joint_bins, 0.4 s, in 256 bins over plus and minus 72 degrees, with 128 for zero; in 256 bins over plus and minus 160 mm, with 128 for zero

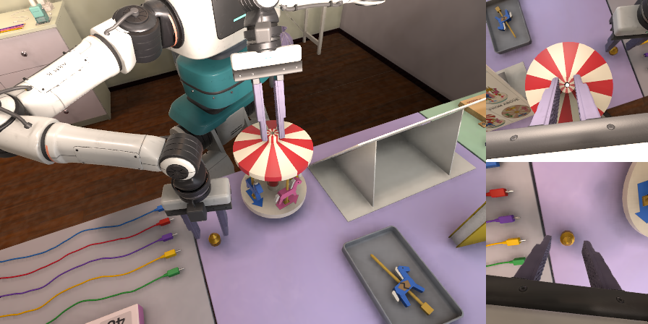R joints 68 83 -83 122 -100 79 -98, 342 -371 55, 0 0 -100, 67 74 0, 56. L joints 95 -7 -79 99 -106 90 68, 366 -172 235, 32 -26 -91, -62 -79 1, 25. Torso joints 330. Base. Camera 643 -498 629, -51 43 -75, 72 69 -9

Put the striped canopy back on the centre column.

128 128 128 128 128 128 128 111 127 128 127 128 127 127 128 0 128 128 128 128
